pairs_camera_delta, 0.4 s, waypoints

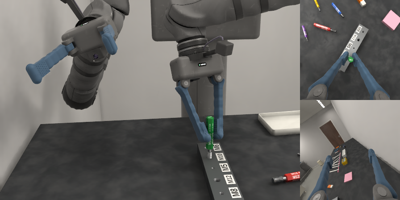R -127 -67 624, -8 42 -91, -92 32 23, 124. L 122 69 780, 19 98 -4, -92 17 -35, 11. Camera 421, -4 -94 -35

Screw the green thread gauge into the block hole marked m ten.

R: position x=+0 y=+0 z=+0 rotation rx=+0.0 ry=+0.1 rz=+0.0 | L: position x=-2 y=+0 z=+0 rotation rx=+2.7 ry=+58.7 rz=+21.5 grip=-11
